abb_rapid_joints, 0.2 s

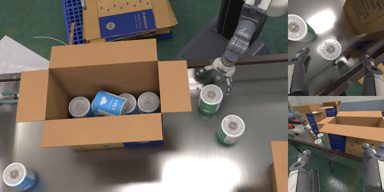R joints 32 96 192 67 -103 3, 644 -281 467, 31 86 -40, 93 -36 -3, 126, tips 0 -75 146, 12 74 147, -12 74 147. L joints 15 87 18 10 -72 84, 543 260 240, 29 -10 -95, 16 -98 15, 126, tips 0 75 146, 12 -74 147, -12 -74 147. Torso joints 708. Camera 1153 542 1580, -25 -32 -91, -67 73 -7
T_ROB_R: MoveAbsJ [31.9,96.4,191.9,67.2,-103.5,3.3], vmax, fine, tool0;
T_ROB_R: g_MoveTo 126.1;
T_ROB_R: Set_thumb [0.0,-74.9,145.6];
T_ROB_R: Set_index [11.5,73.6,146.7];
T_ROB_R: Set_middle [-11.5,73.6,146.7];
T_ROB_L: MoveAbsJ [15.1,86.8,18.1,10.3,-72.4,83.5], vmax, fine, tool0;
T_ROB_L: g_MoveTo 126.1;
T_ROB_L: Set_thumb [0.0,75.1,145.5];
T_ROB_L: Set_index [11.5,-74.1,146.7];
T_ROB_L: Set_middle [-11.5,-73.9,146.8];
Set_torso [708.0];

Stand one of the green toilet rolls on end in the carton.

T_ROB_L: MoveAbsJ [15.5,81.6,29.0,8.6,-68.4,85.7], vmax, fine, tool0;
T_ROB_L: Set_thumb [0.0,75.0,145.6];
T_ROB_L: Set_index [11.5,-74.0,146.8];
T_ROB_L: Set_middle [-11.5,-73.8,146.9];
